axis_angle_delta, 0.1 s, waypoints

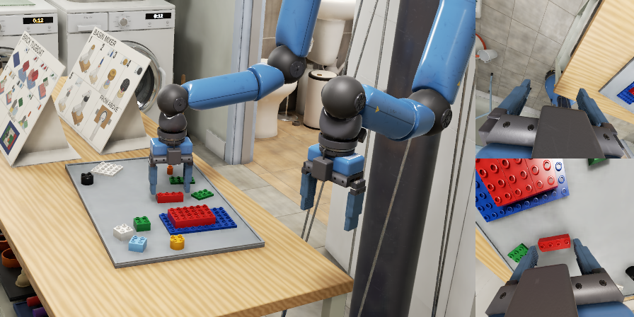R 431 -299 44, 0 0 -100, 87 -49 0, 73. L 495 229 207, 0 0 -100, 0 -100 0, 94. Base. Camera 1514 974 808, -67 -65 -38, -71 70 7

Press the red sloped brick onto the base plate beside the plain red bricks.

right position: 0.1 -0.1 -1.4; rotation: -0.58 -0.01 -0.81 0.6
left position: 0.0 0.0 0.0
base: 0.0 0.0 0.0
